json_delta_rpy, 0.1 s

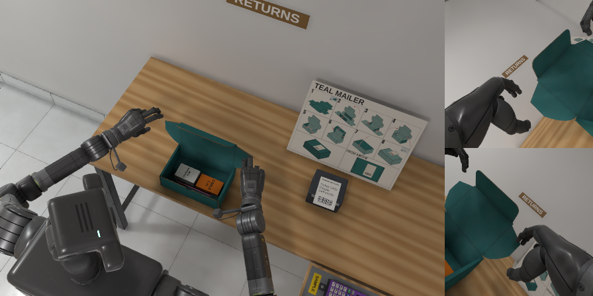R 546 -180 979, 68 15 -72, 65 34 68, 62, tips 15 8 124, 24 85 125, 7 86 125, -10 40 66, -21 39 60. L 574 192 1006, 78 -25 -58, -46 40 -79, 62, tips 15 -8 124, 24 -85 126, 6 -86 125, -10 -40 66, -22 -39 60. Base. Camera -157 -322 2257, 50 17 -85, 40 -91 5

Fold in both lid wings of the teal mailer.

{"right": {"position": {"x": 12.9, "y": -0.4, "z": 6.9}, "rotation": {"roll": -0.1, "pitch": -3.2, "yaw": 1.8}}, "left": {"position": {"x": 11.3, "y": -7.1, "z": 0.5}, "rotation": {"roll": 0.0, "pitch": -0.9, "yaw": -0.2}}}
